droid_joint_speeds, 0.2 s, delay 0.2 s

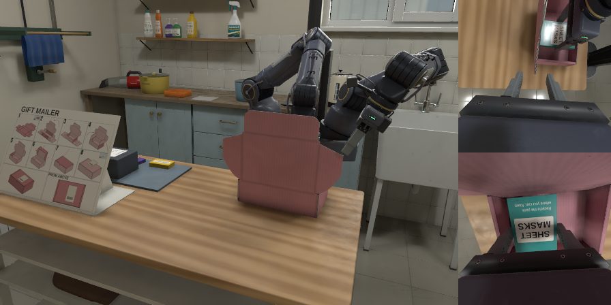R joints -67 74 -58 81 42 54 10, 506 77 109, 17 -1 -99, -4 -100 1, 84. L joints 30 54 56 56 -35 88 -79, 593 225 228, -4 -46 -89, -100 4 3, 45. Torso joints 579. Base. Camera 1515 272 498, -88 -36 -32, -39 92 1

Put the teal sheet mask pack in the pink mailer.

[0.17, 0.23, 0.23, 0.04, 0.12, -0.36, -0.07, 0.30, 0.00, 0.00, 0.00, -0.01, 0.00, 0.00, 0.00, 0.59, 0.000, 0.000, 0.000, 0.00]
